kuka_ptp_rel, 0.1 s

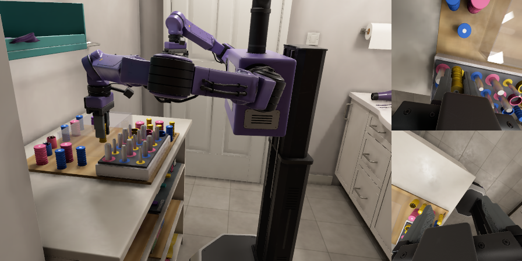R joints 157 88 53 123 45 152 -149, 353 -372 1062, 0 0 -100, -83 -55 0, 94. L joints 105 39 77 91 -47 -103 77, 544 165 932, 1 0 -100, -11 -99 0, 22. Torso joints 687. Camera 254 1028 1266, -1 -94 -34, -100 -1 4

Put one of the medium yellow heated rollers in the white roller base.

L: PTP_REL {A1 0.76, A2 0.35, A3 -0.34, A4 1.49, A5 0.25, A6 0.26, A7 1.18}
L: GRIP(12.5)
